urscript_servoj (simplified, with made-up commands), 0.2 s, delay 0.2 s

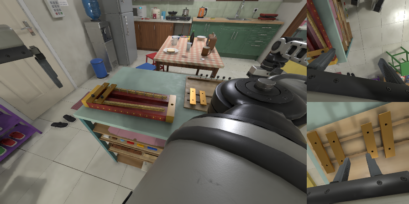R joints 84 133 -92 70 97 -91 6, -33 -700 94, -3 9 -100, 94 35 0, 40. L joints 117 8 -93 77 -64 97 -110, 428 -20 275, 0 0 -100, 0 100 0, 110. Torso joints 379. Base. Head -51 44. Camera 92 -63 426, 45 -55 -70, -77 -63 0
right: servoj([1.4695, 2.3226, -1.6048, 1.2202, 1.6873, -1.5890, 0.1026])
right: rq_move(162)
left: servoj([2.0466, 0.1322, -1.6146, 1.3409, -1.1146, 1.6944, -1.9128])
left: rq_move(0)
set_torso([0.379])
set_base([0.000, 0.000, 0.0000])
set_head([-0.8851, 0.7752])

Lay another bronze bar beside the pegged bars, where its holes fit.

right: servoj([1.4974, 2.3001, -1.6667, 0.8608, 1.6698, -1.6134, -0.2842])
left: servoj([2.0468, 0.1314, -1.6149, 1.3399, -1.1147, 1.6947, -1.9132])
set_base([0.000, 0.000, 0.0005])
